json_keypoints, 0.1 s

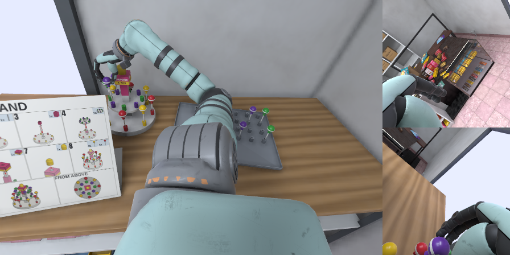R 349 -629 212, 17 -4 -99, 98 -13 17, 21, tips 12 23 104, 20 56 105, 5 57 105. L 416 292 456, 1 0 -100, -100 0 -1, 81, tips 13 10 103, 18 -89 104, 3 -90 105. Base. Head -85 44. Camera 45 -83 563, 0 -72 -69, -99 -9 9
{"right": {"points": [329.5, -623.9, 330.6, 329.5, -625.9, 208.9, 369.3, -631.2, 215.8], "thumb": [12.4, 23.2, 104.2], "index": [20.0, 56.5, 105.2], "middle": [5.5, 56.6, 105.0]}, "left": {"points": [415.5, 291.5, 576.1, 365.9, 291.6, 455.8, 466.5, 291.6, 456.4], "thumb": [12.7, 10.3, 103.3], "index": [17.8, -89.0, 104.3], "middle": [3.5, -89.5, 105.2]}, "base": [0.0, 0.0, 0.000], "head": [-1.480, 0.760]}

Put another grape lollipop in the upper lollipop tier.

{"right": {"points": [328.2, -623.6, 325.8, 336.2, -626.7, 205.4, 361.4, -630.1, 209.9], "thumb": [12.9, 33.4, 101.4], "index": [19.1, 51.2, 103.4], "middle": [5.3, 52.0, 103.2]}, "left": {"points": [414.8, 291.5, 576.3, 365.2, 291.6, 456.0, 465.8, 291.7, 456.6]}}
